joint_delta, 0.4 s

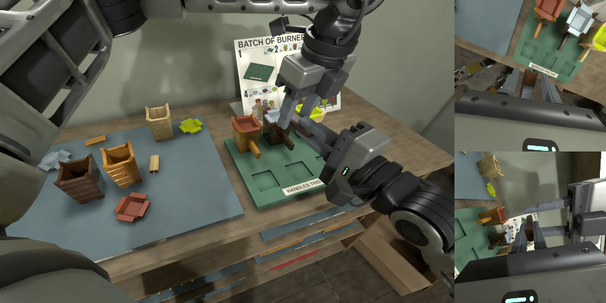R joints 30 30 -47 121 35 -24 -80, 451 42 1096, 55 84 0, -1 1 100, 13. L joints 108 19 -96 89 -80 95 -55, 466 67 1103, 9 13 -99, 83 -55 0, 44. Torso joints 463. Base. Head 26 45. Camera 113 36 1338, 63 32 -71, 45 -90 0

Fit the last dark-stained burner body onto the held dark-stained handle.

R500500500500500500500487 L526505517492523529510500
